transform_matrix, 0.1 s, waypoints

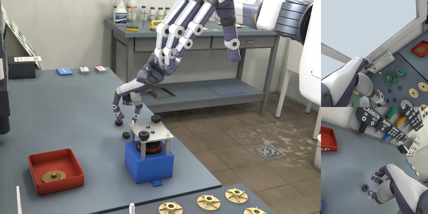R 511 -378 73, 0 0 -100, 68 -74 0, 32, tips 15 23 124, 24 70 125, 6 70 125, -10 40 66, -22 39 59. L 572 115 391, 0 0 -100, -100 0 0, 96, tips 15 12 123, 21 -106 124, 4 -106 125, -13 -107 122, -28 -104 102. Base. Camera 819 528 505, -39 -84 -38, -92 39 6
right matrix: 0.738 0.675 -0.001 0.511 0.675 -0.738 -0.004 -0.378 -0.004 0.002 -1.000 0.073; gripper: 0.032; thumb: 0.015 0.023 0.124; index: 0.024 0.070 0.125; middle: 0.006 0.070 0.125; ring: -0.010 0.040 0.066; little: -0.022 0.039 0.059
left matrix: 0.000 -1.000 0.000 0.572 -1.000 0.000 -0.001 0.115 0.001 0.000 -1.000 0.391; gripper: 0.096; thumb: 0.015 0.012 0.123; index: 0.021 -0.106 0.124; middle: 0.004 -0.106 0.125; ring: -0.013 -0.107 0.122; little: -0.028 -0.104 0.102
base: 0.000 0.000 0.000

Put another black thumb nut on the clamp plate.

right matrix: 0.561 0.828 0.006 0.510 0.828 -0.561 0.000 -0.378 0.003 0.005 -1.000 0.046; thumb: 0.015 0.024 0.124; index: 0.023 0.071 0.126; middle: 0.006 0.071 0.125; ring: -0.010 0.041 0.065; little: -0.021 0.039 0.059
left matrix: 0.000 -1.000 0.000 0.573 -1.000 0.000 -0.001 0.116 0.001 0.000 -1.000 0.391
